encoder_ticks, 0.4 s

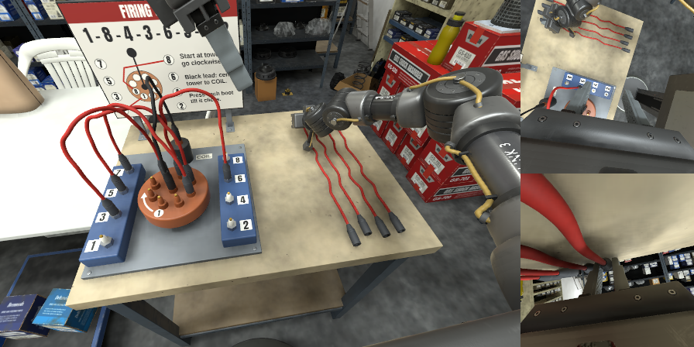R joints 91 28 -121 70 -21 -30 -50, 812 -293 16, 83 -5 -56, 5 100 0, 18. L joints 137 11 -92 94 -61 44 107, 434 -40 384, 3 -41 -91, -100 -5 0, 56. Torso joints 670. Base. Head -10 48. Camera 128 -15 515, 66 -12 -74, -18 -98 0
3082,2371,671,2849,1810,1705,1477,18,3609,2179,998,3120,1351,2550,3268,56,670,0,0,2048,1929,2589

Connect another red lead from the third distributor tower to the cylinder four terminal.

3140,2396,706,2917,1712,1692,1517,0,3609,2180,1000,3124,1351,2549,3271,56,671,0,0,2048,1929,2589
